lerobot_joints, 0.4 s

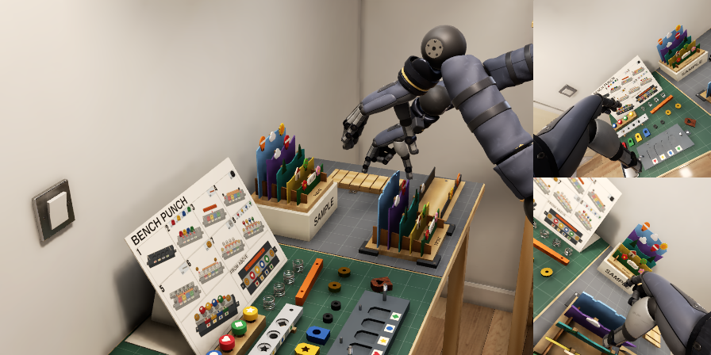R joints 63 6 -80 98 27 -94 79, 505 85 195, 0 -1 -100, 100 6 0, 69, tips 15 -9 123, 16 105 124, 6 44 80, -10 39 73, -21 37 69. L joints 3 73 39 118 79 -100 17, 404 459 432, 0 0 -100, -100 0 0, 96, tips 15 12 123, 21 -106 124, 4 -106 125, -13 -107 122, -28 -104 102. Torso joints 812. Base. Camera 50 1599 929, 42 -80 -43, -89 -45 -4
{"right_j1.pos": 63.4, "right_j2.pos": 6.1, "right_j3.pos": -80.1, "right_j4.pos": 97.6, "right_j5.pos": 27.3, "right_j6.pos": -94.0, "right_j7.pos": 79.0, "right_grip.pos": 72, "right_thumb_x.pos": 15.4, "right_thumb_y.pos": -9.3, "right_thumb_z.pos": 123.4, "right_index_x.pos": 15.7, "right_index_y.pos": 104.6, "right_index_z.pos": 124.0, "right_middle_x.pos": 5.9, "right_middle_y.pos": 44.1, "right_middle_z.pos": 79.8, "right_ring_x.pos": -10.3, "right_ring_y.pos": 39.2, "right_ring_z.pos": 73.0, "right_little_x.pos": -20.8, "right_little_y.pos": 37.1, "right_little_z.pos": 69.2, "left_j1.pos": 3.3, "left_j2.pos": 72.8, "left_j3.pos": 38.7, "left_j4.pos": 118.1, "left_j5.pos": 79.1, "left_j6.pos": -99.9, "left_j7.pos": 16.9, "left_grip.pos": 100, "left_thumb_x.pos": 15.0, "left_thumb_y.pos": 12.0, "left_thumb_z.pos": 123.1, "left_index_x.pos": 21.1, "left_index_y.pos": -105.7, "left_index_z.pos": 124.2, "left_middle_x.pos": 4.0, "left_middle_y.pos": -106.2, "left_middle_z.pos": 125.3, "left_ring_x.pos": -12.6, "left_ring_y.pos": -106.9, "left_ring_z.pos": 121.5, "left_little_x.pos": -28.1, "left_little_y.pos": -104.4, "left_little_z.pos": 102.2, "t1.pos": 811.8, "forward.pos": 0.0, "left.pos": 0.0, "turn_left.pos": 0.0}

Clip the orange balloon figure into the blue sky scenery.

{"right_j1.pos": 63.4, "right_j2.pos": 6.9, "right_j3.pos": -79.8, "right_j4.pos": 98.7, "right_j5.pos": 27.4, "right_j6.pos": -94.4, "right_j7.pos": 79.0, "right_grip.pos": 60, "right_thumb_x.pos": 14.9, "right_thumb_y.pos": 1.3, "right_thumb_z.pos": 124.8, "right_index_x.pos": 15.3, "right_index_y.pos": 91.0, "right_index_z.pos": 125.4, "right_middle_x.pos": 6.0, "right_middle_y.pos": 43.2, "right_middle_z.pos": 74.8, "right_ring_x.pos": -10.2, "right_ring_y.pos": 40.4, "right_ring_z.pos": 66.2, "right_little_x.pos": -21.3, "right_little_y.pos": 39.5, "right_little_z.pos": 60.0, "left_j1.pos": 3.3, "left_j2.pos": 72.8, "left_j3.pos": 38.7, "left_j4.pos": 118.1, "left_j5.pos": 79.1, "left_j6.pos": -99.9, "left_j7.pos": 17.0, "left_grip.pos": 100, "left_thumb_x.pos": 15.0, "left_thumb_y.pos": 12.0, "left_thumb_z.pos": 123.1, "left_index_x.pos": 21.1, "left_index_y.pos": -105.6, "left_index_z.pos": 124.2, "left_middle_x.pos": 4.0, "left_middle_y.pos": -106.2, "left_middle_z.pos": 125.3, "left_ring_x.pos": -12.6, "left_ring_y.pos": -106.9, "left_ring_z.pos": 121.5, "left_little_x.pos": -28.2, "left_little_y.pos": -104.4, "left_little_z.pos": 102.2, "t1.pos": 811.8, "forward.pos": 0.0, "left.pos": 0.0, "turn_left.pos": 0.0}
